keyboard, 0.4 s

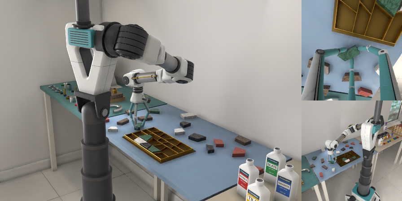R -70 732 1754, 0 100 0, -95 0 -32, 42, tips 0 -26 199, 27 16 200, -21 13 199. Base. Camera 752, 0 31 95, 100 0 0

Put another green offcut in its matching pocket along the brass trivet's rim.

> r1 w1 x20 thumb 0 14 -3 index -17 -10 -4 middle 17 -10 -5
